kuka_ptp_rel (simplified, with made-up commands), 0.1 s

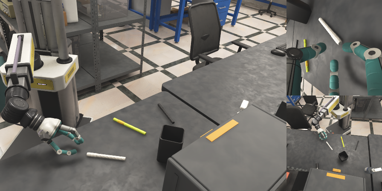R joints -25 53 53 54 -70 104, 547 434 50, 0 84 -55, 0 -55 -84, 37, tips 0 -26 147, 23 13 147, -23 13 147. Torso joints 495. Camera 1168 707 746, -82 -5 -58, -10 99 6

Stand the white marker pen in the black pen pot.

PTP_REL {A1 -0.98, A2 2.5, A3 2.5, A4 -1.25, A5 0.57, A6 0.93}
GRIP(35.9)
